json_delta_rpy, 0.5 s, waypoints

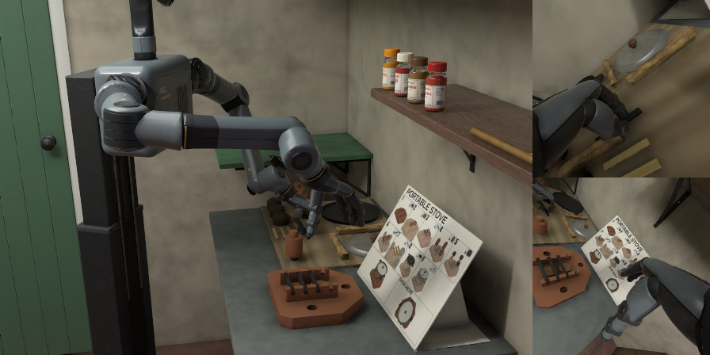R 630 -293 315, 0 0 -100, 58 81 0, 96, tips 17 -13 122, 29 106 123, 6 107 125, -18 107 121. L 422 328 28, 0 1 -100, -91 -42 -1, 5, tips 17 -36 123, 24 -57 124, 6 -57 124, -13 -40 60. Base. Camera 888 -1569 845, -29 91 -31, 96 29 -3

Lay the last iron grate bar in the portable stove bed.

{"right": {"position": {"x": 0.2, "y": 0.4, "z": 0.0}, "thumb": {"thumb_x": -0.1, "thumb_y": 0.1, "thumb_z": 0.0}, "index": {"index_x": 0.0, "index_y": -0.1, "index_z": 0.0}, "middle": {"middle_x": 0.0, "middle_y": -0.1, "middle_z": 0.0}, "ring": {"ring_x": 0.0, "ring_y": -0.2, "ring_z": 0.1}}, "left": {"position": {"x": 4.7, "y": -11.7, "z": 51.8}, "rotation": {"roll": -0.1, "pitch": -0.4, "yaw": 0.0}, "grip": 0.00, "thumb": {"thumb_x": 1.2, "thumb_y": -14.9, "thumb_z": -4.9}, "index": {"index_x": -1.0, "index_y": 7.1, "index_z": -2.8}, "middle": {"middle_x": 0.0, "middle_y": 7.0, "middle_z": -3.0}, "ring": {"ring_x": 0.0, "ring_y": -1.0, "ring_z": -3.0}}}
